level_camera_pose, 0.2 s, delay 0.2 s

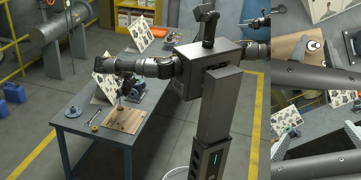R 749 725 1935, -79 29 54, 57 4 82, 110. L -122 1194 1721, -37 84 40, 73 0 68, 34. Base. Camera 2118, 0 55 83, 100 0 0
R687681734421529554557504582110 L470799680463584540573500568034 B500500500

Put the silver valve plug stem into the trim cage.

L470800680463584540573500568034
